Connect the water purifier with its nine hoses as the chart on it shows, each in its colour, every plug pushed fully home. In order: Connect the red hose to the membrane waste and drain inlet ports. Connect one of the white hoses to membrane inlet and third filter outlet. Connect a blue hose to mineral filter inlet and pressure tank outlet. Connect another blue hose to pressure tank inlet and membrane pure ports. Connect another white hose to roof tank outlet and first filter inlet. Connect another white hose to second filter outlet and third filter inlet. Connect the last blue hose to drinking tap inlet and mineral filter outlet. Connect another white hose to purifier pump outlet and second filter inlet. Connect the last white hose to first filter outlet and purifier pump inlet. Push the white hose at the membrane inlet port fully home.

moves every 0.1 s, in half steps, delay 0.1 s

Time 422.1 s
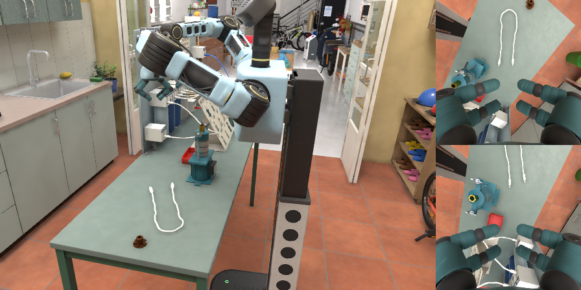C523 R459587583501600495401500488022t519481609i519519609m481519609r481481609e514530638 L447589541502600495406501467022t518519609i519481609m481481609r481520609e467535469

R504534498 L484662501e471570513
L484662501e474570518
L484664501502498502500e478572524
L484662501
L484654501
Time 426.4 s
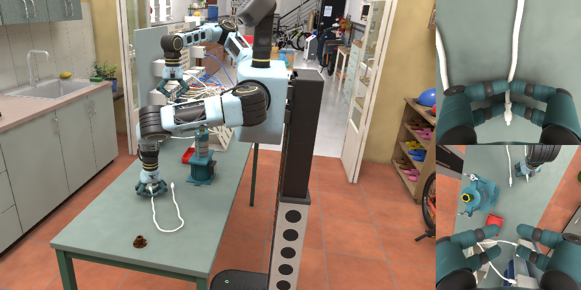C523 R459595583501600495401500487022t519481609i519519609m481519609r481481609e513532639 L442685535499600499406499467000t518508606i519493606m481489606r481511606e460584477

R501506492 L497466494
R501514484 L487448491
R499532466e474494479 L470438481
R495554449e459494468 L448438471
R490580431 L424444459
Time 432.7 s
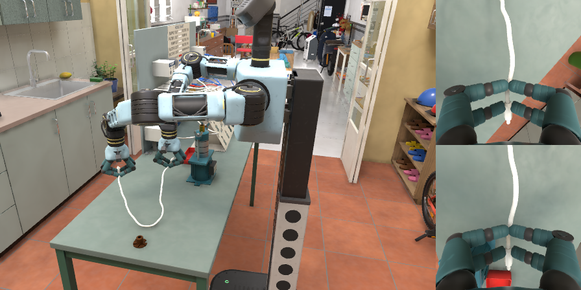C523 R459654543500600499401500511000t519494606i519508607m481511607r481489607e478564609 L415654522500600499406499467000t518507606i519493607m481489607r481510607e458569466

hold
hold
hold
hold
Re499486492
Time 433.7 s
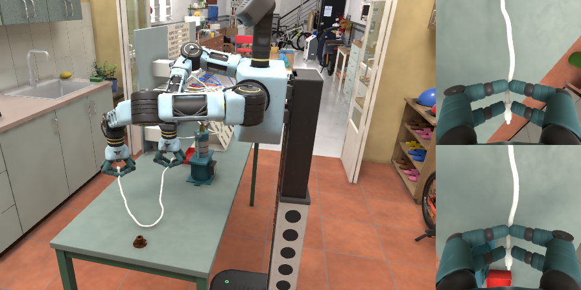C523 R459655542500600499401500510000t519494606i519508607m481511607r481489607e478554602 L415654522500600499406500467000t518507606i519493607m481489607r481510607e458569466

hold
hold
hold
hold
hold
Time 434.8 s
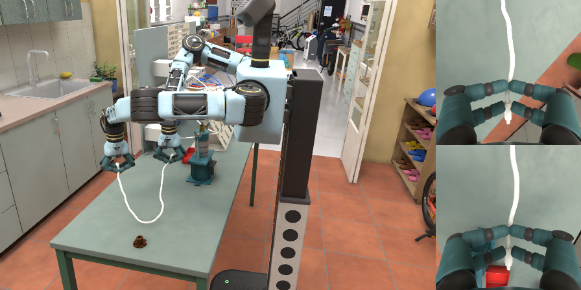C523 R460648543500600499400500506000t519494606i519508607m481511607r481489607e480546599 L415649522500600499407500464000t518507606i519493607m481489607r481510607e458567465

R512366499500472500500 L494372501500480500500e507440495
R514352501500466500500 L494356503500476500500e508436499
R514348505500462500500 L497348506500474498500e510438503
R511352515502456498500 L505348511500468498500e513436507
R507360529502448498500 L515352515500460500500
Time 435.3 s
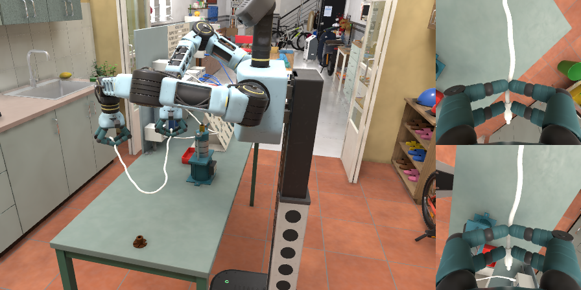C523 R462619543499600498401499483000t519494607i519507607m481511607r481489607e487534608 L413621522500600500414499450000t518507606i519493607m481489607r481510607e460555463

R504372547502436498500 L528356525502448500500
R500382562502426498500 L541360532502438500500
R499392576502418498500e540498564 L556364541502428500500e524432520
R496396584502414500500e542502562 L566366546502422502500e530428525
R496398586502412500500e541504556 L570368547502418504500e533428529
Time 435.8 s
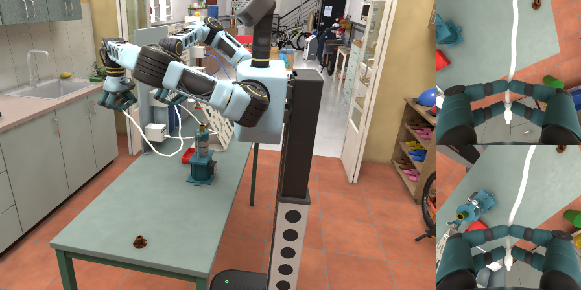C523 R461593554500600499422499437000t519494607i519507607m481511607r481489607e496530621 L420591528498600501442500418000t518507606i519493607m481489607r481510607e464541464

R496400588502412500500e542502548 L570374547502420504500e535434535
R494402586504412500500t500512490e538500540 L563388540502428502500e535442537
R494404584504414500500e531502531 L553408533502440502500
R495414574504422500500e524504524 L540432526502456500500
R496426564502434498500e516504518 L527452517502470500500
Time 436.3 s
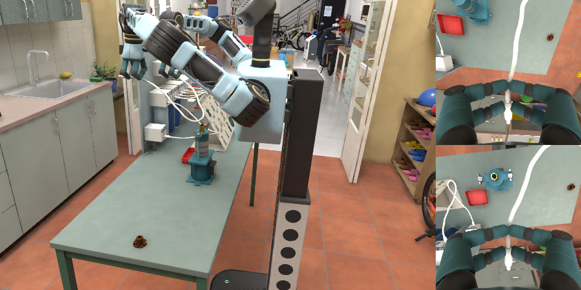C523 R460572573499600499476499403000t519494607i519507607m481511607r481489607e505530632 L433567537494600500492500400000t518507606i519493607m481489607r481510607e472527470

R496446546502450498500 L515472507500482500500
R497462532502466498500
R501478516502480500500
hold
hold
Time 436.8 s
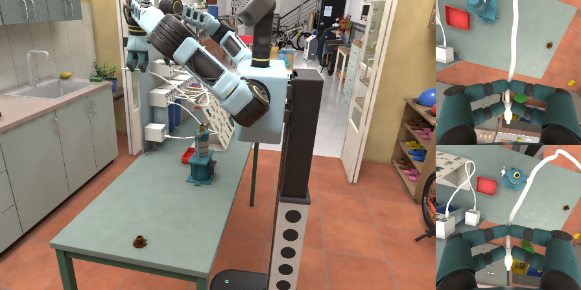C523 R459562582500600499506499400000t519494607i519507607m481511607r481489607e508531635 L435562539494600500502500400000t518507607i519493607m481489607r481510607e474524473

Ri500483484
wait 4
R500500496
hold
hold
hold
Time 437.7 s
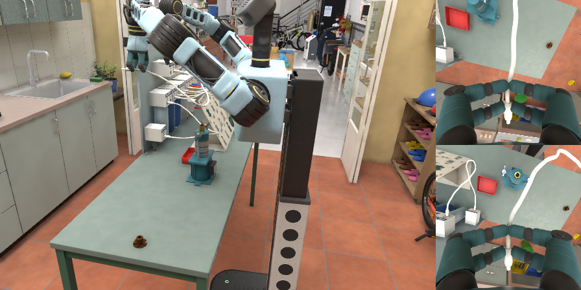C523 R459562581500600500506500400000t519494607i519506607m481511607r481489607e508531635 L435562539494600500502500400000t518507607i519493607m481489607r481510607e474524473

hold
B499497502
B496492506
B493485510
B491478514
B488472518
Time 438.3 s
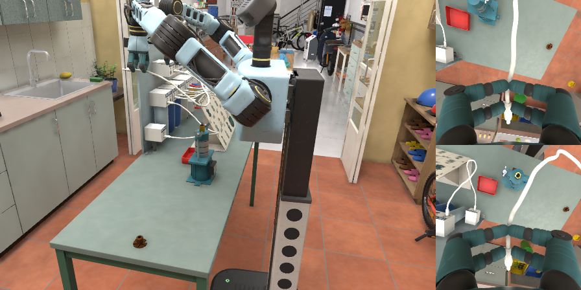C523 R459562582500600500508500400000t519494607i519506607m481511607r481489607e508531637 L436562539495600500504500400000t518507607i519493607m481489607r481510607e477524475

B485466522
B483460525
B482455528
B481451531
B479447534
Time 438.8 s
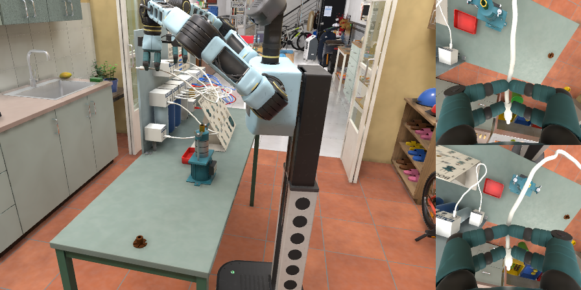C523 R466562593500600500516500401000t519494607i519506607m481511607r481489607e510531652 L447562548494600499512500401000t518507607i519493607m481489607r481510607e492524487

B477443537
B476440538
L505498504 B475438539
B474436541
B474435542
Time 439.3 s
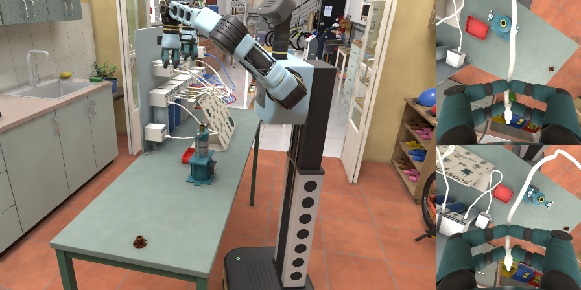C523 R474562610500600500530500405000t519494607i519506607m481511607r481489607e509531674 L461562563495600498526500403000t518507607i519493607m481489607r481510607e515524509

B474435542
B475435541
B475436540
B475438540
Rr500519484 B476440539
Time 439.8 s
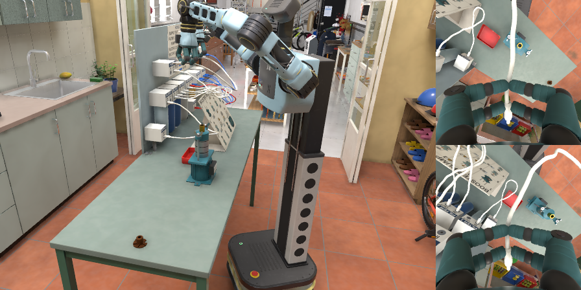C523 R480562630500600500545500410000t519494607i519506607m481511607r481489607e504531699 L474562582495600498541500409000t518507607i519493607m481489607r481510607e536524537

B477442536
R504498498 B478446534
Ri500483484 B480451532
B482455529
B484460525
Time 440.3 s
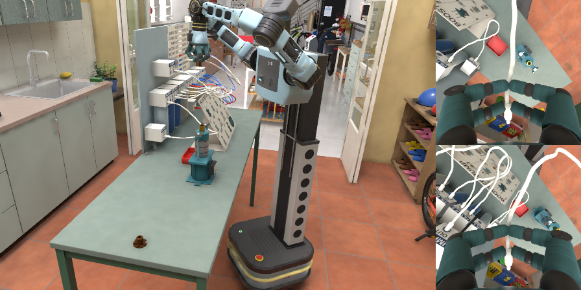C523 R482562649500600499556500417000t519494607i519506607m481511607r481489607e497531720 L484562601495600497553500415000t518507607i519493607m481489607r481510607e550524563

B486466522
B488472518
Lt500488490 B490477515
B493483511
B496490506
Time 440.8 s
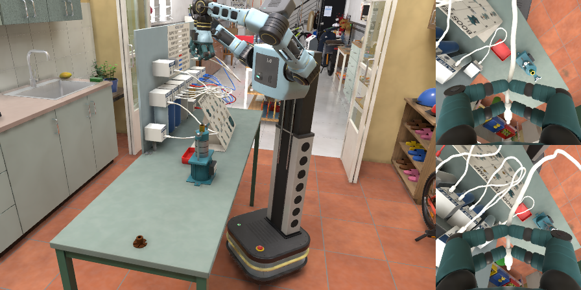C523 R482562660500600499563500422000t519494607i519506607m481511607r481489607e492531731 L487562611496600496559500420000t518507607i519493607m481489607r481510607e557524579

B498496501
B498498490
B497496473
B495493456
B494490444
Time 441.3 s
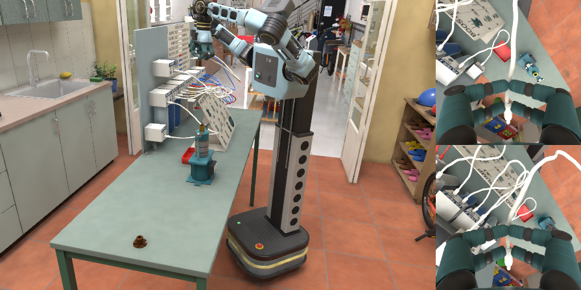C523 R482562664500600500561500420000t519494607i519506607m481511607r481489607e493531738 L486562616495600497557500418000t519507607i519493607m481489607r481510607e555524584

B493489437
B493489435
B493489439
B494491448
L504500491502500501500 B495494462
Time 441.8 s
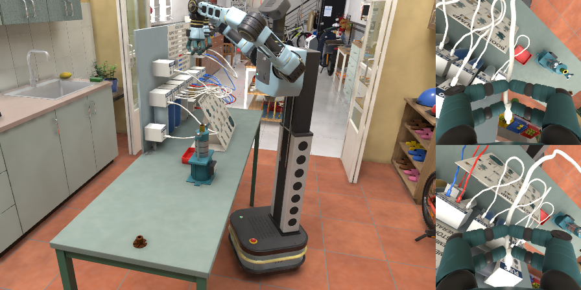C523 R484562698500600499541499409000t519494607i519506607m481511607r481489607e511531765 L477562650495600497537499407000t519507607i519493607m481489607r481510607e537524601

B497497479
hold
hold
hold
hold
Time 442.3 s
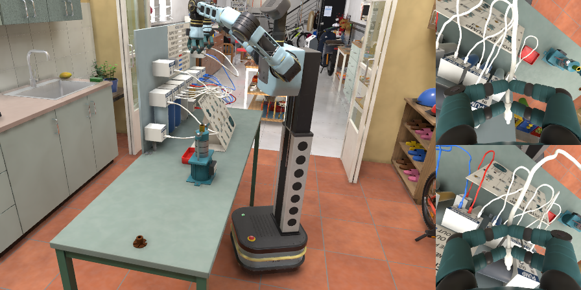C523 R487562706500600500534500406000t519494607i519506607m481511607r481489607e519531772 L476562659494600499530500405000t519507607i519493607m481489607r481510607e532524607

hold
hold
hold
hold
hold
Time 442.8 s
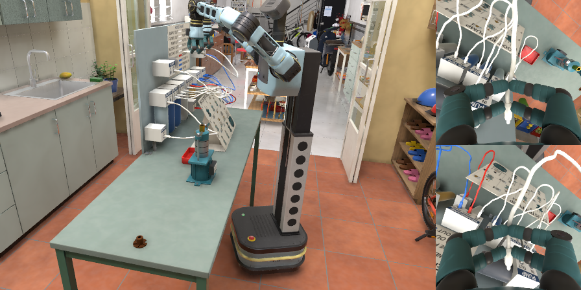C523 R487562707500600499534500406000t519494607i519506607m481511607r481489607e519531772 L476562659494600498530500405000t519507607i519493607m481489607r481510607e532524607

R503502499 L501502498500502500500
R503512499500506500500 L501514498500508500500
R503528499500512500500 L496530499500518500500
R503554497500524500500 L491560496500532500500
R501582496500534500500 L483588495500548500500
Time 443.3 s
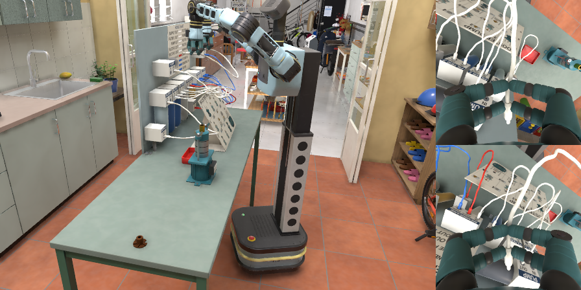C523 R487564707500600500532500405000t519494607i519506607m481511607r481489607e519532772 L476564659495600499526500404000t519507607i519493607m481489607r481510607e531525606

R500610496500546500500e493528517 L474620494500558500500e471550475
R500628494500554500500e490530513 L470642494500562500500e467560480
R502626494500554500500e489530511 L468656500499554502500e465566490
R503612497500548500500e487530506 L468660504499542502500e461574500
R503584497500536500500e490522503 L468656509501526503500e461572510
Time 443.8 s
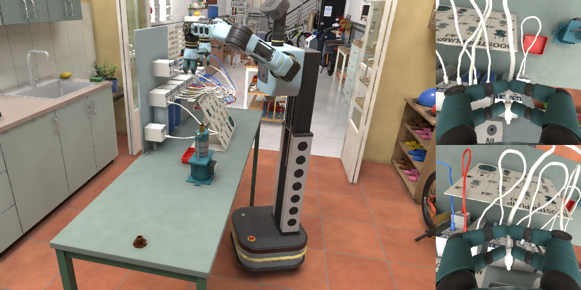C523 R486587705500600500499500400000t519494608i519506607m481511607r481489607e517537775 L470589658495600501488500401000t519507607i519493607m481489607r481510607e525536602

R503560499498526499500 L470648511e466568521
R503532499 L474626511
R504514500 L479600509
L487566506i500517484
L493540501
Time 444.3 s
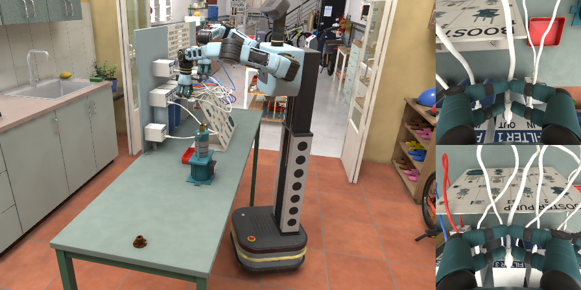C523 R486599705500600500481500402000t519494608i519506607m481511607r481489607e515541776 L463619661495600502476500403000t519507607i519493607m481489607r481510607e518549606

L497518501
hold
hold
L501500498
hold
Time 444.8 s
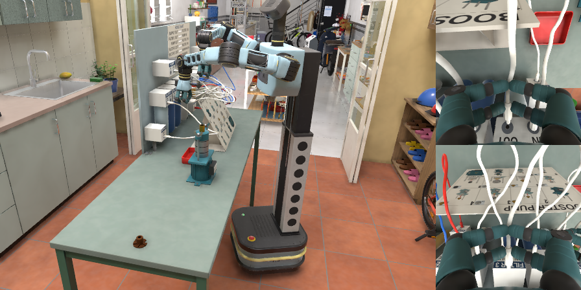C523 R487599705500600500481500402000t519494608i519506607m481511607r481489607e515541776 L462624661494600502477500403000t519507607i519494607m481489607r481510607e517552607

hold
hold
hold
hold
L497500501
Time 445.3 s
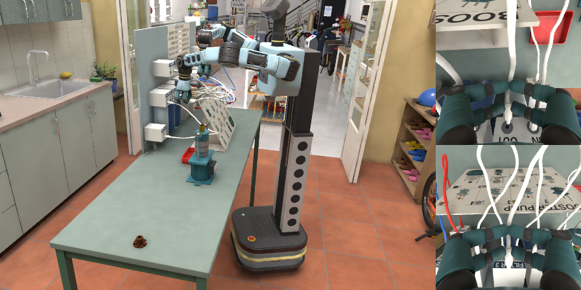C523 R487599705500600500481500402000t519493608i519506607m481511607r481489607e515541776 L461624661494600502477500403000t519507607i519494607m481489607r481510607e517553607

Ri500482483 L490500504
L484500507
L481498505
L481498505
L483498504499500502500
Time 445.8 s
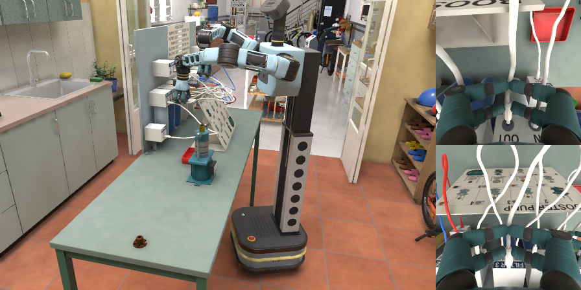C523 R487599705500600500481500402000t519493608i519506607m481511607r481489607e515541776 L458625662495600502477500403000t519507607i519494607m481489607r481510607e516554610

L486500503
L487500501
L487500501
L491500501
L491498501
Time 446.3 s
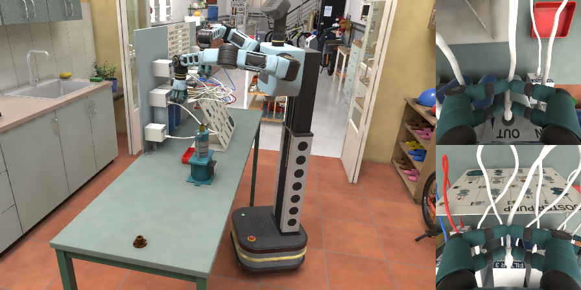C523 R487599705500600500481500402000t519493608i519506607m481511607r481489607e515541776 L456625663494600501477500403000t519507607i519494607m481489607r481510607e516556613

L488500502
L487500501
L487500501
L487500501
L488500502
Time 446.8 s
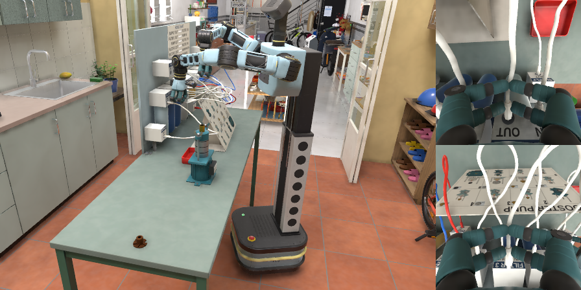C523 R487599705500600500481500402000t519493608i519506607m481511607r481489607e515541776 L455624663493600502477500403000t519507607i519494607m481489607r481510607e515556614

hold
L490500503
L488500502
hold
hold
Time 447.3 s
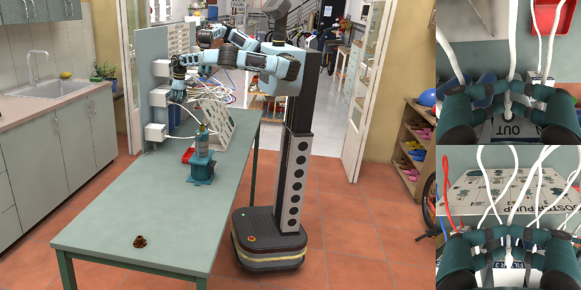C523 R487599705500600500481500402000t519494608i519506607m481511607r481489607e515541776 L454624663494600501476500403000t519507607i519494607m481489607r481510607e515557615

hold
L497500501t500489490i500516485m500518485r500483485
L504502500t500495495i500509492m500511492r500489492
L505502498t500505500i500496499m500500499r500501499
Lt500511502i500488502m500493502r500508502
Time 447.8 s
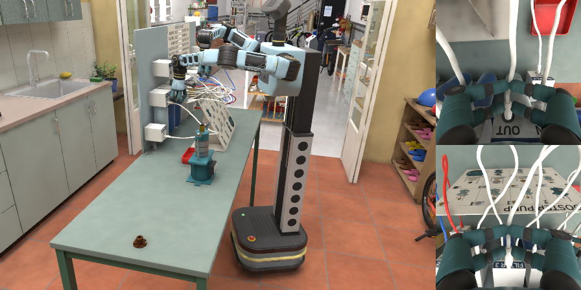C523 R487599705500600500481500402000t519494608i519506607m481511607r481489607e515541776 L455624663493600502477500403000t519508607i519493607m481489607r481511607e515556614

L504500500t500512503i500486503m500492503r500509503
L504498500t500509502i500487503m500492503r500508503
L510492497t500503500i500495501m500496501r500504501
L515482495i500499500m500499500r500501500
Rt500513489 L523466492t500499500
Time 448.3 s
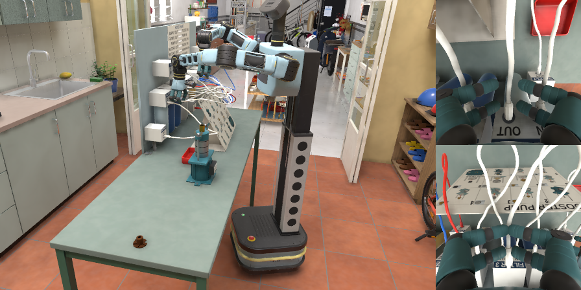C523 R486599705500600500481500402000t519494608i519506607m481511607r481489607e515541776 L455624663494600501477500403024t519520609i519479609m481480609r481520609e516556613

L532448491i500501500
L540424486i500501500
Rm500481483 L548404483e523444464
R501496492i500482482 L554390472499500497500e530440458
R500490485r500519483 L554390461e536442454
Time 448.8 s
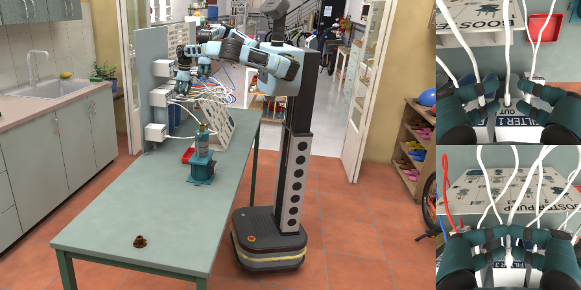C523 R486599705500600500481500402000t519494608i519507608m481511607r481489607e515541776 L462610661493600501477500403022t519519609i519481609m481480609r481520609e519548606

R494482465 L549404442e538456444
R489470446 L540424421e541470435
R481456419 L532454394e545486421
R476446398 L525480372e550500412
R473438379501500503500 L522498360e554512409
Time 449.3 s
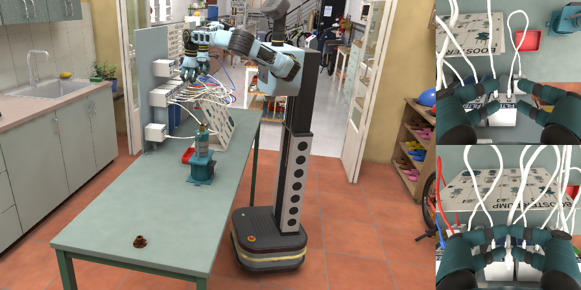C523 R484594695501600500481500402000t519494608i519507608m481511608r481489607e512538768 L471593646493600501477500403022t519519609i519481609m481480609r481520609e528539593

R469436373 L519508357e556520415
R461446381 L516512369e550522429
R450464398 L514512389499500497500e544520444
R442490425 L510508420
R437512449 L506506447
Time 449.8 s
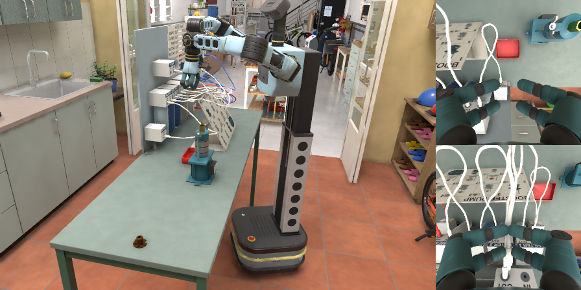C523 R475583670501600501481501402000t519494608i519507608m481511608r481490607e507533742 L474595618494600502477500403022t519519609i519481609m481480609r481520609e539542575

R437528475 L505502472
R443534492
R458530503
R476520506
R490510504
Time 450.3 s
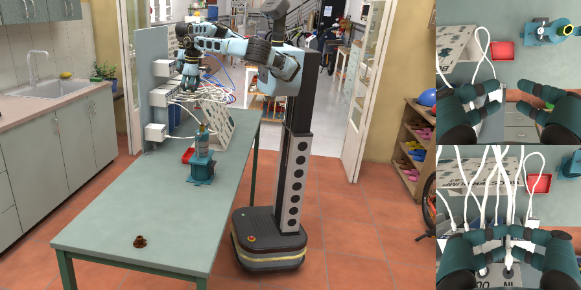C523 R463588665500600501481501402000t519494608i519507608m481511608r481490607e504539730 L474596613495600501477500403022t519519609i519481609m481480609r481520609e542544572

hold
hold
hold
L501500503
hold
R503500503
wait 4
R501498507 L502498505
R503498508
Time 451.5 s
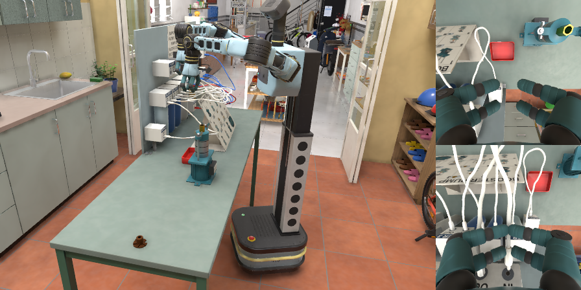C523 R462589665500600501481501402000t519494608i519507608m481511608r481490607e504540729 L474596613495600501477500403022t519519609i519481609m481480609r481520609e542544572

hold
L502498505
L503498503
hold
hold
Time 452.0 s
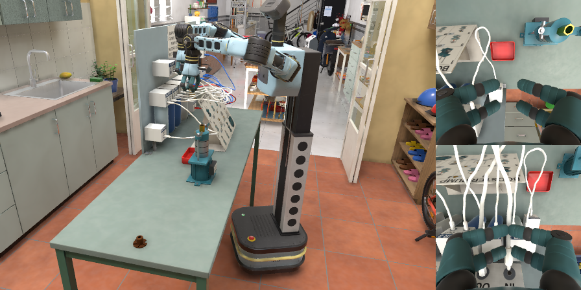C523 R462589666500600501481501402000t519494608i519507608m481511608r481490607e504540730 L474596613495600501477500403022t519519609i519481609m481480609r481520609e542544572

R501500503498502499500
R495498502498504499500
R488496502498506499500
R484496502
R481498505
R480498507
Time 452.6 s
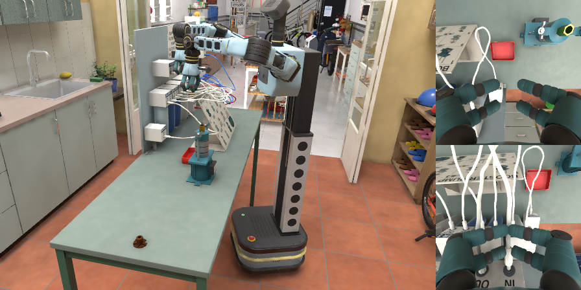C523 R460589666500600500478500402000t519494608i519507608m481511608r481490607e504541729 L474596613495600501477500403022t519519609i519481609m481480609r481520609e542544572

R479498509
R479500509
R481502510
hold
R486500509
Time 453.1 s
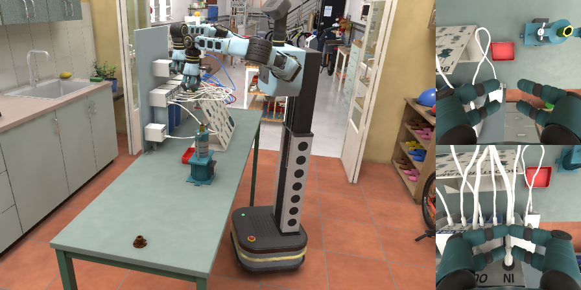C523 R457589666500600500478500402000t519494608i519507608m481511608r481489607e504542726 L475595613495600501477500403022t519519609i519481609m481480609r481520609e542544572

R484500509
R481500510
R484502509
R486500507
R484502509
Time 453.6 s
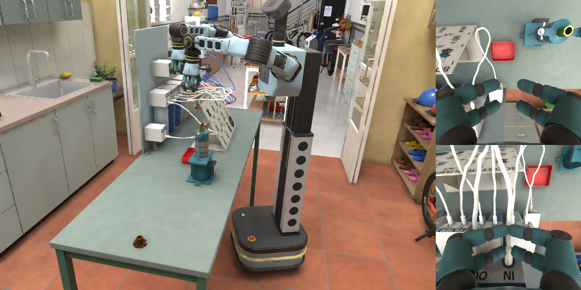C523 R456589666500600500479500402000t519494608i519507608m481511608r481489607e503543726 L475595613495600501477500403022t519519609i519481609m481480609r481520609e542544572

hold
R483502510
hold
R481502510499502497500
hold
hold
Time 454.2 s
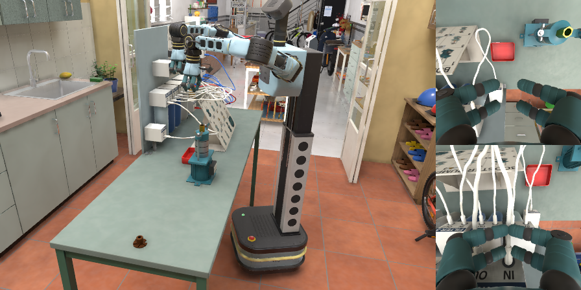C523 R456589666500600500478500402000t519494608i519507608m481511608r481489608e503543725 L475595613494600501477500403022t519519609i519481609m481480609r481520609e542544572

hold
R492504503
R496504505t500510490i500485485m500484485r500517485
R500502506t500501496i500495494m500493494r500507494
Rt500491500i500508500m500504500r500495500
R500500506t500488502i500512502m500508502r500492502
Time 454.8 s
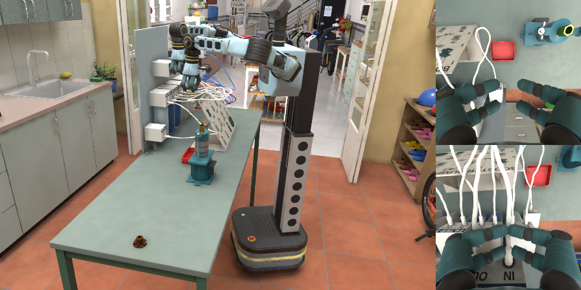C523 R456589666500600500478500402000t519492607i519507607m481512608r481489607e503543726 L474596613495600501477500403022t519519609i519481609m481480609r481520609e542544572

Rt500488503i500514503m500508502r500491502
R507498505t500494502i500508502m500507502
R514490501t500498500m500503500r500497500
R523482501m500500499r500499500
R544470498m500499499
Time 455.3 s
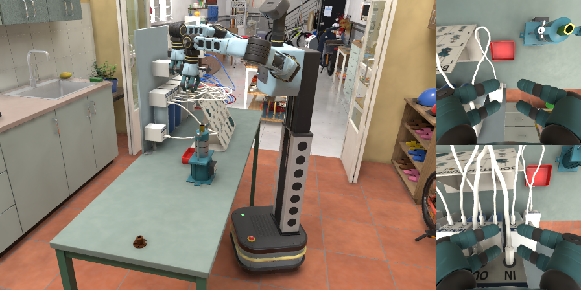C523 R456588667500600500478500403023t519480609i519519609m481520609r481480609e503542727 L474596613495600501477500403022t519519609i519481609m481480609r481520609e542544572

R564462497500498500500m500499500
R583454497500496500500r500501500e513462531
R592454496
R585462497501496498500
R567474499
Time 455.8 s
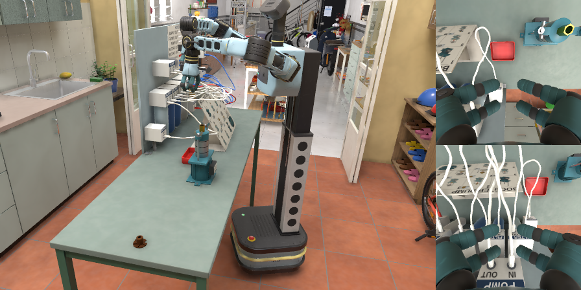C523 R470580665499600500479499402023t519480609i519519609m481519609r481481609e506536733 L474596613495600501477500403022t519519609i519481609m481480609r481520609e542544572

R541486499501498498500
hold
hold
hold
hold
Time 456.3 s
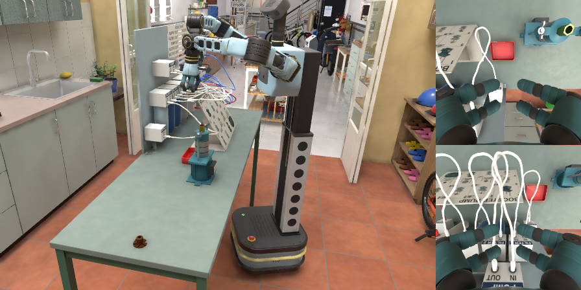C523 R477578665500600500480500402023t519480609i519519609m481519609r481481609e507533735 L474596613495600501477500403022t519519609i519481609m481480609r481520609e542544572

hold
R511498500500508500500t500493502i500507502m500507502r500492502 L510488502
R520496499500518500500 L518476499500496500500
R532496502500534500500 L532460496500492500500
R541496510500550500500e512480520 L548446493501488498500
R548496532500566500500m500502500e517474539 L569434489501482498500
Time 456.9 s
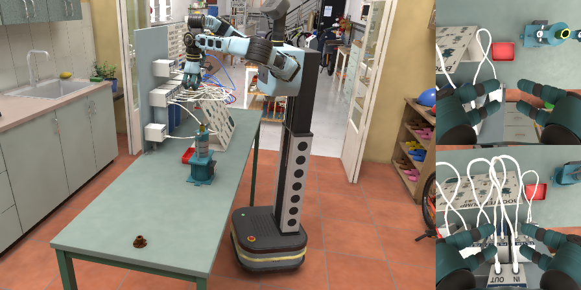C523 R479578665500600500472500404035t519474611i519525611m481525611r481475610e507533735 L476593613495600501479500402022t519519609i519481609m481480609r481520609e544543571

R547496555500580500500i500501500e521472560 L588428486500476496500
R539496587500588500500e526476586 L597434485500468494500
R530498609498592499500e530482603 L596444487499464491500
R519504624498592499500e535490611 L582460488499466491500
R514512626501590498500e540500609 L566474490499470491500
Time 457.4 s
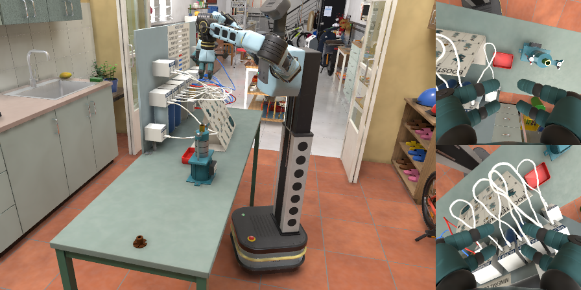C523 R488577677499600500424499435037t519474611i519526611m481527611r481474611e512527750 L494579609496600501497501400022t519519609i519481609m481480609r481520609e556541565

R511534612501586498500e536508592 L545486494500476494500
R509558590501582498500 L527492498500482496500
R508586561501574498500
R505604536501564498500
R503604519501550498500e490520509
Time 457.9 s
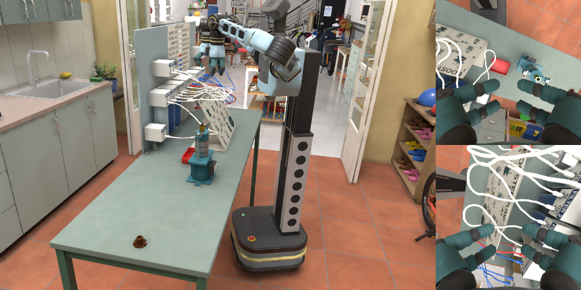C523 R490586698499600499400499492037t519474611i519526611m481527611r481474611e519529770 L503576608499600500514500401022t519519609i519481609m481480609r481520609e561541562

R503590508501538498500
R505564504502526501500
R504538501500516500500
R504518501
hold
